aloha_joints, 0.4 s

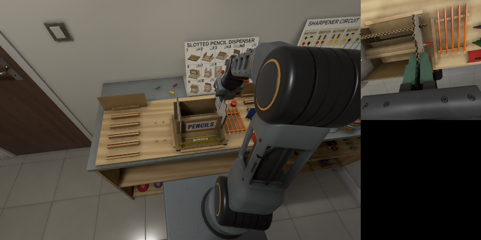R joints 14 9 120 6 36 -18, 468 -89 237, 26 0 -96, -1 -100 0, 4. Torso joints 586. Base. Head -8 55. Camera 11 156 753, 57 -8 -82, -14 -99 0
[0.245, 0.159, 2.097, 0.108, 0.629, -0.316, 0.04, 0.586, 0.000, 0.000, 0.000, -0.141, 0.959]

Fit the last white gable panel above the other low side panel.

[0.247, 0.180, 2.108, 0.114, 0.596, -0.326, 0.00, 0.586, 0.000, 0.000, 0.000, -0.142, 0.959]
